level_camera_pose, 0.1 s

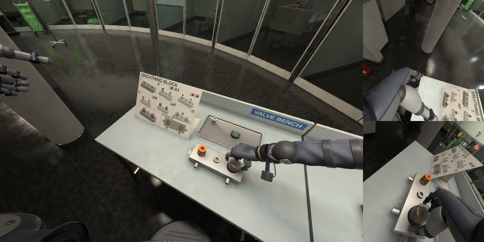R 244 571 269, 0 100 -1, -78 0 63, 39, tips 15 10 124, 15 84 126, 6 43 74, -10 40 66, -21 39 60. L -364 152 311, 35 66 67, 90 -43 -5, 96, tips 15 12 123, 21 -106 124, 4 -106 125, -13 -107 122, -28 -104 102. Base. Camera 660, 0 73 68, 100 0 0
R561643317500600499422500563039t500500500i500500500m500500500r500500500l500500500 L409538328535566567590457495096t500500500i500500500m500500500r500500500l500500500 B500500500

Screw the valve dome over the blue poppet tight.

R561643317500600499416500554039m500501500 L409538328535565567590457494096
